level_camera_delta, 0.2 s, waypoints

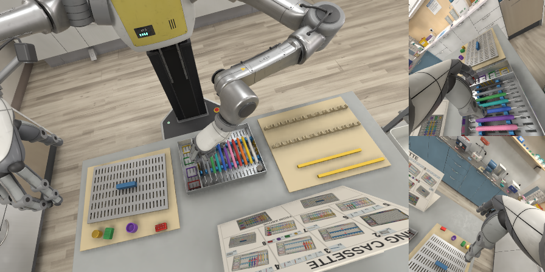R -329 326 136, 0 100 0, 21 0 -98, 104, tips 9 -10 133, 25 112 135, 7 113 135, -11 113 131. L -74 629 294, 0 100 0, 87 0 49, 76, tips 11 -5 134, 26 -101 136, 7 -94 135, -11 -44 71. Base. Camera 721, -13 87 48, 99 15 0

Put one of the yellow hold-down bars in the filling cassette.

R500500500 L513492501499481500483t502491500i500509500m500511500r500500500 B500500500
